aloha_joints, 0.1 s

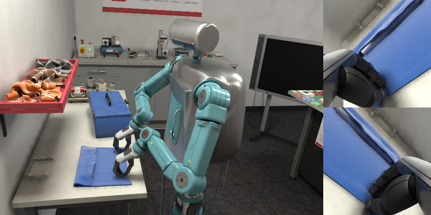R joints 42 40 -87 128 2 -88 88, 346 -122 16, 2 0 -100, 100 -1 2, 9, tips 15 34 124, 21 58 126, 4 58 125. L joints 21 26 -63 122 -7 -90 65, 352 77 15, 1 0 -100, -100 1 -1, 2, tips 15 -40 122, 21 -55 124, 4 -58 124. Torso joints 387. Base. Camera 441 1133 768, -21 -91 -37, -98 20 6
[0.374, 0.449, -1.104, 2.135, -0.128, -1.579, 1.139, 0.02, 0.015, -0.040, 0.122, 0.021, -0.055, 0.124, 0.004, -0.058, 0.124, 0.740, 0.699, -1.514, 2.227, 0.038, -1.537, 1.532, 0.09, 0.015, 0.034, 0.124, 0.021, 0.058, 0.126, 0.004, 0.058, 0.125, 0.387, 0.000, 0.000, 0.000]

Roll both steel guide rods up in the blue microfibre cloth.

[0.376, 0.449, -1.101, 2.124, -0.124, -1.572, 1.137, 0.01, 0.015, -0.041, 0.122, 0.021, -0.055, 0.124, 0.004, -0.058, 0.124, 0.742, 0.698, -1.511, 2.216, 0.044, -1.528, 1.529, 0.00, 0.015, 0.038, 0.124, 0.021, 0.052, 0.126, 0.004, 0.053, 0.125, 0.387, 0.000, 0.000, 0.000]
